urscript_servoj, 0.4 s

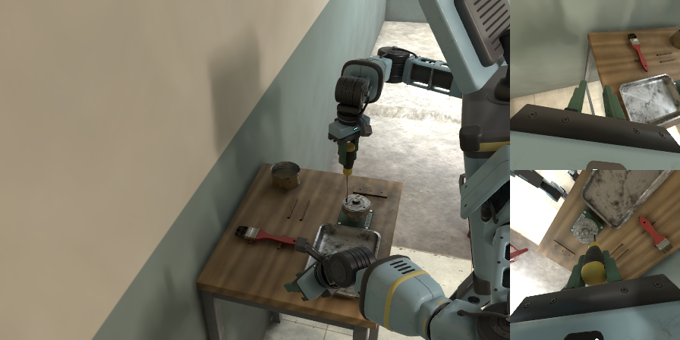R joints 104 26 -81 108 -87 99 -61, 407 -74 233, 1 1 -100, 60 80 1, 29. L joints 41 93 -40 128 -110 35 21, 438 367 179, 64 -30 -71, -42 -91 1, 31. Torso joints 495. Base. Camera 209 1133 1053, 30 -76 -57, -94 -33 -7
servoj([1.8081, 0.4547, -1.4075, 1.8859, -1.5147, 1.7213, -1.0662]) # right
rq_move(188) # right
servoj([0.7091, 1.6174, -0.7029, 2.2266, -1.9240, 0.6095, 0.3609]) # left
rq_move(183) # left
set_torso([0.495])
set_base([0.000, 0.000, 0.0000])

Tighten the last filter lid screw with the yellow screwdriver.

servoj([1.7977, 0.4370, -1.3981, 1.8704, -1.5239, 1.7329, -2.0108]) # right
rq_move(253) # right
servoj([0.7086, 1.6165, -0.7034, 2.2261, -1.9246, 0.6097, 0.3608]) # left
set_base([0.000, 0.000, -0.0001])
